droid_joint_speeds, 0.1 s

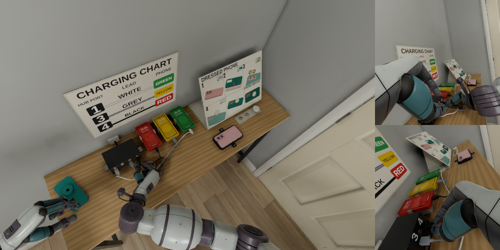R joints 43 5 -49 80 -37 -95 158, 796 -42 43, 86 -4 -51, -9 -99 -8, 0, tips 21 48 153, 25 68 155, 9 54 81. L joints 52 49 -37 82 131 -61 -52, 709 224 215, -8 -70 -71, -51 64 -58, 8, tips 22 -37 153, 24 -78 155, 9 -54 93. Torso joints 549. Base. Camera 476 12 926, 38 -35 -86, -56 -83 9

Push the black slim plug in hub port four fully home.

[0.02, -0.01, 0.01, -0.03, 0.01, 0.01, 0.00, 1.00, 0.000, 0.000, 0.000, 0.000, 0.000, 0.000, 0.000, 0.000, 0.000, 0.00, 0.00, 0.00, -0.01, 0.00, 0.00, 0.00, 0.93, 0.000, 0.000, 0.000, 0.000, 0.000, 0.000, 0.000, 0.000, 0.000, 0.000, 0.000, 0.000, 0.00]
